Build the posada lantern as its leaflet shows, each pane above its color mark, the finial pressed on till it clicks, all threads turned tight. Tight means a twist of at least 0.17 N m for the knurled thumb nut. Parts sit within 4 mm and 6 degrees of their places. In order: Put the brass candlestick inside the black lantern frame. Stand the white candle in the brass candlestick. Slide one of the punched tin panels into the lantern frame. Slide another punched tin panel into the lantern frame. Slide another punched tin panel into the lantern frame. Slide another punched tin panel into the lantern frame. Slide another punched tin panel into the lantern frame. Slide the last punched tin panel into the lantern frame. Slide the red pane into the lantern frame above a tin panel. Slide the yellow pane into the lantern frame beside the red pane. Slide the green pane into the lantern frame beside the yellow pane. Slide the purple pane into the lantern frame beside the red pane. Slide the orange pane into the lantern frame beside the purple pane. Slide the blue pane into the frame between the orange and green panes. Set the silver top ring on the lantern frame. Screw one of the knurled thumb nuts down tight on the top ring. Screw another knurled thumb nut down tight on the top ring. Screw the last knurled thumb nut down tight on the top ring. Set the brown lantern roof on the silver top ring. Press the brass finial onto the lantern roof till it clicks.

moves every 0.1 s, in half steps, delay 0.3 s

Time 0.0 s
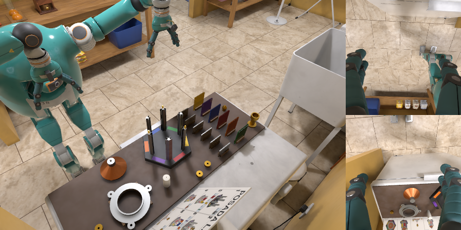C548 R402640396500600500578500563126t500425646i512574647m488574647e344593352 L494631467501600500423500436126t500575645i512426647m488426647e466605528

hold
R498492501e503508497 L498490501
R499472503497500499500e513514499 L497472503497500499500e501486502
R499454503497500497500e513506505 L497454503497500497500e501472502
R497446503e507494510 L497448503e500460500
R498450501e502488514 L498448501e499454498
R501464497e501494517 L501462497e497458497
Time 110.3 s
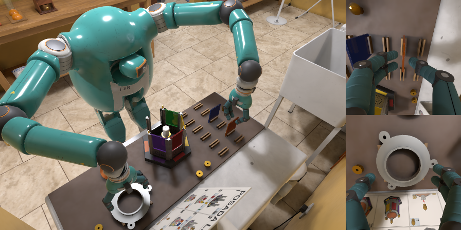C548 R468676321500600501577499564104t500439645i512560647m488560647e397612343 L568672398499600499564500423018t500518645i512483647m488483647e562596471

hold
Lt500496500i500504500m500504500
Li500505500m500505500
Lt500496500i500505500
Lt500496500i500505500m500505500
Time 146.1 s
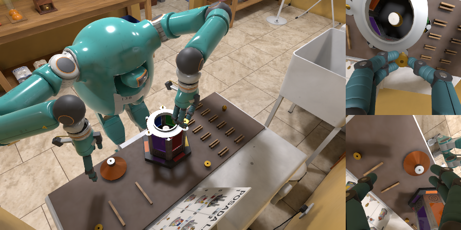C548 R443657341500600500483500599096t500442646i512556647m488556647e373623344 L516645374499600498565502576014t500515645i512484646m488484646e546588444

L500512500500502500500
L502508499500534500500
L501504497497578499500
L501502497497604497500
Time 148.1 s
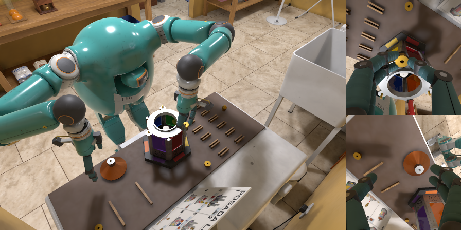C548 R443657341500600500483500599096t500442646i512556647m488556647e373623344 L516649374499600499437498423014t500516645i512485646m488485646e549603440

L499500503500614500500e503506501
L501502502500614500500
L501502502500614500500
L501502502500614500500
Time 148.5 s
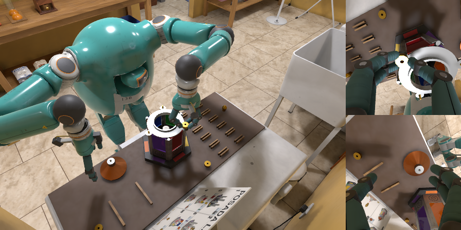C548 R443657341500600500483500599096t500442646i512556647m488556647e373623344 L516649374500600499400499495014t500516645i512485646m488485646e550605440

L501500502500612500500
L502502499499612498500
L502502499499614498500
L502500499500614500500
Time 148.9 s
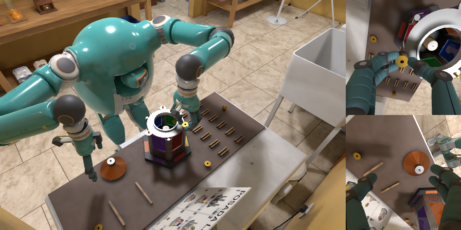C548 R443657341500600500483500599096t500442646i512556647m488556647e373623344 L516650375499600499430500572014t500516645i512485646m488485646e550608439

L502500499500612500500
L502500499500580500500
L500502500500536500500
hold
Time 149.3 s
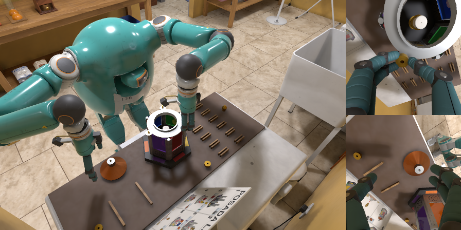C548 R443657341500600500483500599096t500442646i512556647m488556647e373623344 L516650375500600499507501600014t500516645i512485646m488485646e550610439

hold
Rt500503500i500499500m500499500 L499498498500498500500t500489496i500508498m500508498
Rt500507500i500495500m500495500 L498498496500494500500t500495498i500503499m500504499
Rt500506500 L498498496500480500500t500501500i500499500m500499500
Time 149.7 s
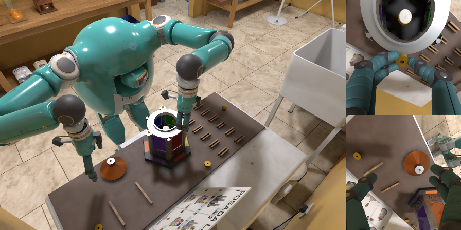C548 R443657341500600500483500599096t500442646i512556647m488556647e373623344 L516650375500600499532501595014t500516645i512485646m488485646e550610439

Ri500495500m500495500 L499496498500462500500t500501500i500498500m500498500
Ri500495500m500495500 L499496498500430500500t500502500i500497500m500497500e496480502
Ri500495500m500495500 L497496499500400500500t500502500i500496500m500496500e497464508
Rt500502500i500495500m500495500 L498496501500384500500m500497500
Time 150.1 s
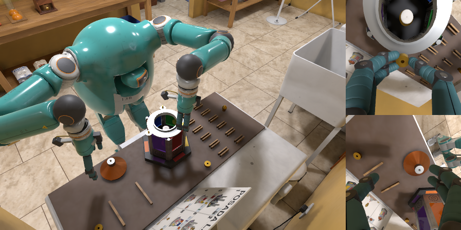C548 R443657341500600500483500599087t500448646i512552647m488552647e373623344 L516649374500600499522501597016t500518645i512485646m488484646e550610439

Rt500503500i500495500m500495500 L500500500500380500500t500501499i500498500e498478505
Rt500504500i500495500m500495500 L502498499500380500500
Rt500504500i500495500m500495500 L500498500500380500500t500501500i500499500m500499500
Rt500504500i500495500m500495500 L499500498500382500500t500501500
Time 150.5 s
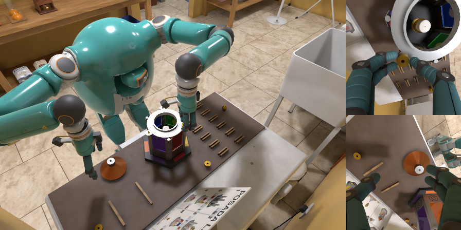C548 R443657341500600500483500599080t500449646i512547647m488547647e373623344 L516649374500600499451501587022t500520646i512481646m488481646e549604440

Rt500503500i500495500m500495500 L499500498500382500500i500499500m500499500
Rt500503500i500495500m500495500 L500500500500382500500t500501500m500499500
Rt500503500i500495500m500495500 L502500499500380500500i500499500e499484507
Rt500504500i500495500m500495500 L502500499500380500500
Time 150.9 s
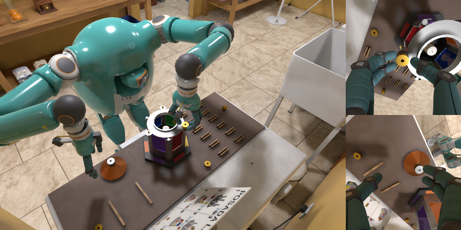C548 R443657341500600500483500599071t500454646i512541647m488541647e373623344 L516648374500600499401500517024t500521645i512480646m488480646e548601440

Rt500505500i500495500m500495500 L500500500500380500500
Rt500505500i500495500m500495500 L499500498500382500500
Rt500505500i500495500m500495500 L500500500500382500500e494476507
Rt500505500i500495500m500495500 L502500499500380500500
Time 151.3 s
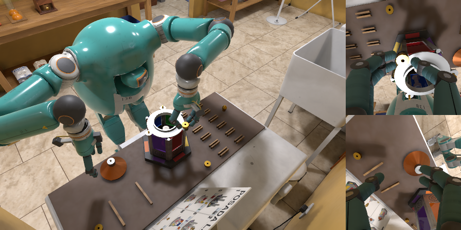C548 R443657341500600500483500599062t500457646i512536647m488536647e373623344 L516648374500600499425500434026t500522645i512479646m488479646e548598441

Rt500505500i500495500m500495500 L502500499500380500500
Rt500505500i500495500m500495500 L502500499500382500500
R503500503501498497500t500505500i500495500m500495500 L501500502500382500500
R518494511506492493500t500505500i500495500m500495500e502492499 L501500502500380500500
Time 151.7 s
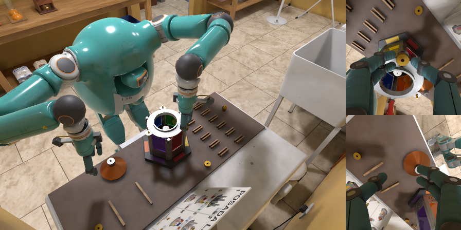C548 R443657341500600500483500599050t500463646i512530647m488530647e373623344 L516648374500600499504499400026t500522645i512479646m488479646e547594442

R537486523510486484500t500506500i500495500m500495500e512490497 L501500502500382500500
R557478534517478475500t500506500i500495500m500495500e519500494 L501500502500382500500
R570476543521474469500t500506500i500495500m500495500e522516490 L501500502500380500500
R575474545521472464500t500506500i500495500m500495500e530524489 L500500500500380500500
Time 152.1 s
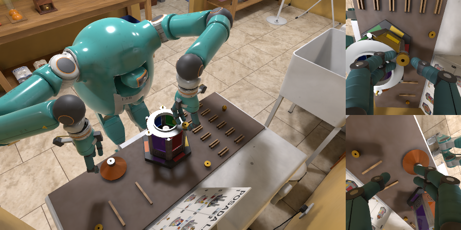C548 R446656343503600503480498598039t500469646i512525647m488525647e374622343 L516648374500600499580500439026t500522645i512479646m488479646e545590443

R578472546520472462500t500506500i500495500m500495500e530532489 L500502500500382500500
R578472546519472460500t500506500i500495500m500495500e531534490 L500502500500380500500
R576476547517474459500t500506500i500495500m500495500 L501504502500388500500
R576478547514476458500t500506500i500495500m500495500e541552493 L500504500500430500500
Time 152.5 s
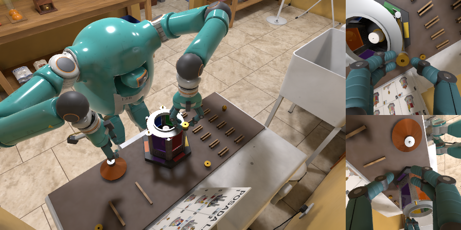C548 R461651352524595520460491591026t500476646i512519647m488519647e380626341 L516649374500600499597500523026t500522645i512479646m488479646e543585444

R573484546513478461500t500506500i500495500m500495500e546558495
R560500536509484472500t500506500i500495500m500495500
R544514529503492483500t500506500i500495500m500495500
R530526524t500506500i500495500m500495500
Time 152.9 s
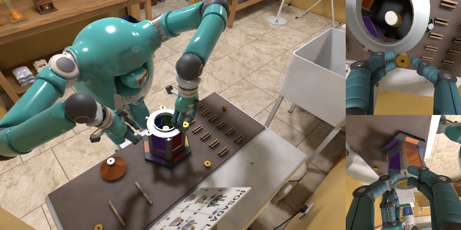C548 R478645363545581538441496580014t500483646i512514647m488514647e389637340 L516649374500600499564501577026t500522645i512479646m488479646e541582444

R521530517501500497500t500506500i500494500m500495500
R513528509t500506500i500495500m500495500
R503522503t500503499i500497499m500497499
R500512500t500508496i500493497m500493497
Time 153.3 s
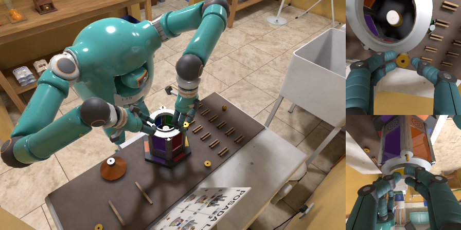C548 R487648369551575543436500577002t500490646i512508647m488508647e394642340 L516649374500600499564501577026t500522645i512479646m488479646e541582444

Rt500513493i500490495m500489495
Rt500516491i500487494m500487494
Rt500509496i500492497m500492497
Rt500502500i500498500m500498500 L500500500
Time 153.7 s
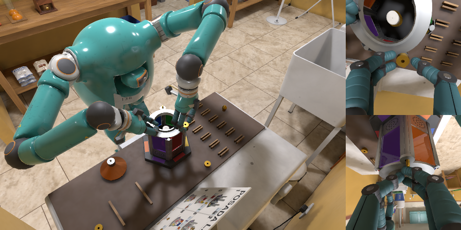C548 R489651370552574543436500577000t500495645i512504646m488504646e393644340 L516649374500600499564501577026t500522645i512479646m488479646e541582444

Rt500500501i500500501m500499500
R499506498m500500499 Lt500496500i500504500m500504500
R500508500t500501499m500500499 L502500499500502500500
R500510500 L502500499500506500500t500496500m500504500
R500512500m500499500 L500500500500508500500t500496500i500504500m500504500
R500514500m500498500 L499500498500514500500t500501500i500504500m500504500
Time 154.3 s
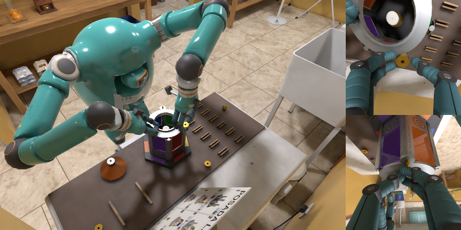C548 R489651370552574543436500577000t500495645i512503645m488503646e393644340 L516649374500600499564501577023t500521645i512480646m488480646e541582444

L501500497500526500500t500501500i500504500m500499500
Rt500504498i500499500m500497499 L501500497500552500500t500497499i500501499m500502499
Rt500509496i500495498m500493497 L502500499500588500500t500490497i500504498m500504498
Rt500512494i500492497m500491496 L502500499500610500500t500487495i500507497m500509497e509516496
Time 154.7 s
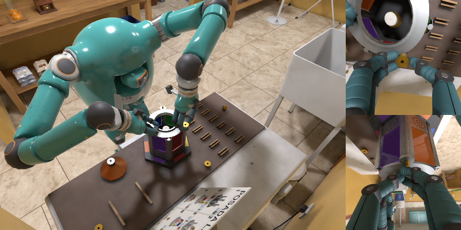C548 R489651370552574543436501577000t500494645i512502645m488503646e393644340 L516649374500600499571501571018t500519646i512484647m488484647e542583444

L499502498500618500500t500488495i500508497m500510497
R499512498 L498500496500618500500i500508497
Rt500509496i500494498m500494497 L498500496500618500500t500489496
Rt500505498i500497499m500497498 L499500498500618500500
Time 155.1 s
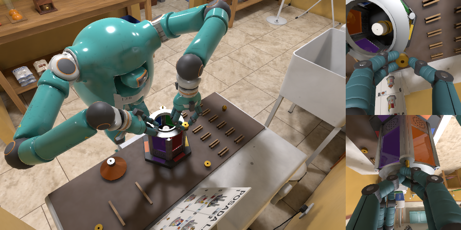C548 R489652370552574543436501577000t500496644i512502645m488502646e393644340 L517649374500600499599500512014t500517645i512485646m488484646e544587444

Rt500504499i500498500m500498499 L497500499500620500500i500507498
L497500499502618499500
L497500499502618499500e503514497
L497500499500620500500
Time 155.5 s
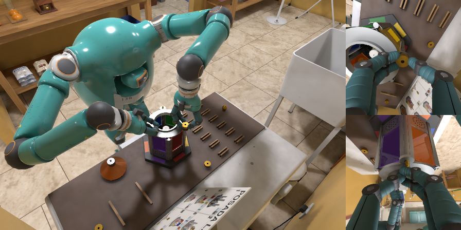C548 R489651370552574543436501577000t500496644i512502645m488502646e393644340 L516649374499600499572500431014t500517645i512486645m488485646e547592443

Rm500497499 L497500499500620500500
L497500499500618500500
Rt500505498 L497500499500618500500
Ri500497499m500496498 L498500501500618500500
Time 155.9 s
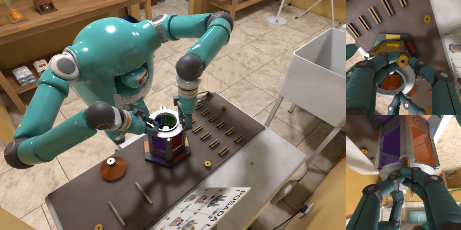C548 R489651370552574543436501577000t500496645i512502645m488503646e393644340 L516649374500600499493499400014t500517645i512486646m488485646e547596441

Rt500506497i500496499m500495498 L498500501500620500500e504510498
L498500501500620500500
Rt500508496i500495498m500494497 L498500501500618500500
Ri500494498m500494497 L500500500500618500500
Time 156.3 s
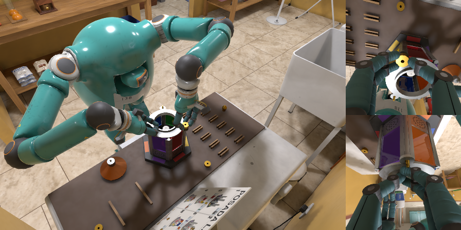C548 R489651370552574543436501577000t500496645i512502645m488503646e393644340 L516649374500600499418500442014t500517645i512486646m488485646e548599441

Rt500509496i500493498m500493497 L500500500500620500500
Rt500510495i500492497m500492496 L500500500500618500500
Ri500493497 L500500500500618500500e502508499
L500500500500618500500
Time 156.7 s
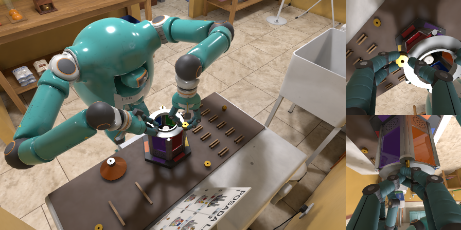C548 R489651370552574543436501577000t500496644i512502645m488502646e393644340 L516649374500600499404500527014t500516645i512486646m488485646e549603440

Rt500506497i500496499m500496498 L502500499500618500500
Rt500503499i500498500m500498499 L502500499500618500500
L502500499500620500500
L501500497502592499500
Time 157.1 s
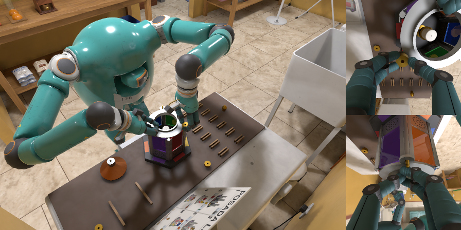C548 R489651370552574543436501577000t500496644i512502645m488502646e393644340 L516649375500600499459501591014t500516645i512486646m488485646e550605440

L499500498502544499500
L499500498500512500500
hold
hold
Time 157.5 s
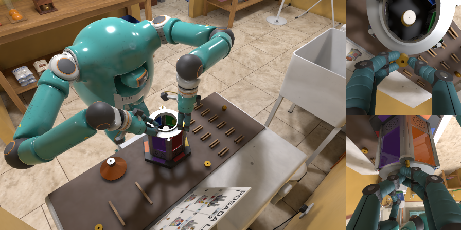C548 R488651370552574543436501577000t500496645i512502645m488503646e393644340 L516649375500600499530501595014t500517645i512486646m488485646e550607439

L499500498500498500500t500494498i500503499m500505498
L499500498500494500500t500501500i500501500m500501500
L499500498500482500500t500502500i500498500m500498500
L500498500500464500500t500502500i500497500m500497500
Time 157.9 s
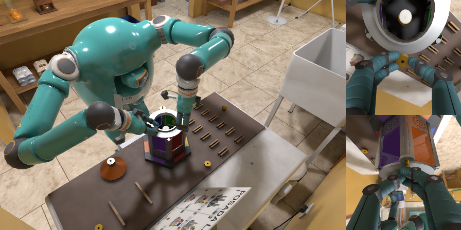C548 R488651370552574543436501577000t500496645i512502645m488503646e393644340 L516649375500600499532501595014t500517645i512486646m488485646e550607439

L500498500500430500500t500503500i500495500m500496500e500488504
L500498500500398500500
L499498498501384502500
L501500497501380502500i500498500m500498500
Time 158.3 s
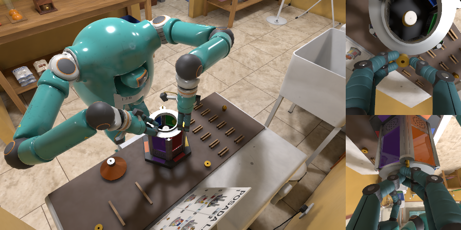C548 R488651370552574543436501577000t500496645i512502645m488503646e393644340 L516649375500600499503501600020t500520645i512483646m488482647e550606439

L501498497500380500500
L501500497500380500500e498482505
L501502497500380500500i500499500
L501500497500382500500t500501500
